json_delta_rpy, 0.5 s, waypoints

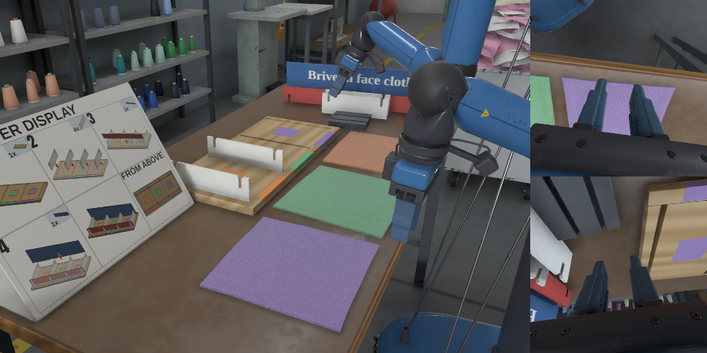R 276 -582 118, 37 -21 -90, 50 87 0, 30. L 401 220 129, 6 -5 -100, 64 77 0, 30. Base. Camera 708 812 527, -13 -89 -44, -99 15 -1

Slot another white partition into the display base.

{"right": {"position": {"x": -104.0, "y": -66.4, "z": -0.3}, "rotation": {"roll": -0.4, "pitch": 0.2, "yaw": 1.2}}, "left": {"position": {"x": -0.1, "y": 0.1, "z": 0.0}}, "base": {"forward": 0.1, "left": -0.1, "turn_left": 0.0}}
